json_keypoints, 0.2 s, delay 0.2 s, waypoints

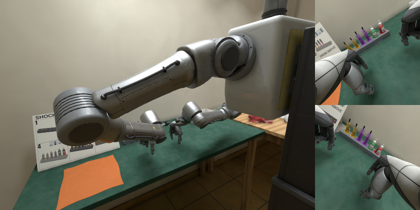R 420 159 57, -2 8 -100, 100 4 -1, 32, tips 13 17 134, 16 84 135, 7 47 80, -11 44 71. L 414 330 57, -1 -9 -100, -100 -3 1, 38, tips 12 -14 134, 16 -89 135, 7 -47 81, -11 -44 71. Base. Camera -235 588 482, 87 -43 -25, -45 -89 -6
{"right": {"points": [422.0, 148.5, 176.9, 394.1, 157.7, 57.7, 446.3, 159.5, 57.1], "thumb": [13.1, 17.3, 134.2], "index": [16.2, 84.4, 135.3], "middle": [7.0, 46.9, 79.8], "ring": [-10.5, 43.7, 71.3]}, "left": {"points": [415.0, 341.0, 176.9, 385.2, 329.5, 57.7, 443.4, 331.5, 57.1], "thumb": [12.5, -13.5, 134.4], "index": [16.1, -88.5, 135.0], "middle": [6.6, -47.4, 80.5], "ring": [-10.8, -43.6, 71.5]}, "base": [0.0, 0.0, 0.000]}

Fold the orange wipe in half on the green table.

{"right": {"points": [422.0, 147.4, 176.8, 394.2, 158.1, 57.6, 446.5, 159.3, 57.0], "thumb": [13.5, 16.7, 134.3], "index": [15.7, 83.9, 135.5], "middle": [7.0, 46.9, 79.9], "ring": [-10.5, 43.7, 71.4]}, "left": {"points": [415.0, 340.6, 177.0, 385.1, 329.1, 57.8, 443.4, 331.1, 57.2], "thumb": [12.2, -13.3, 134.4], "index": [15.6, -89.1, 135.9], "middle": [6.6, -47.4, 80.6], "ring": [-10.8, -43.6, 71.9]}, "base": [0.0, 112.6, 0.001]}
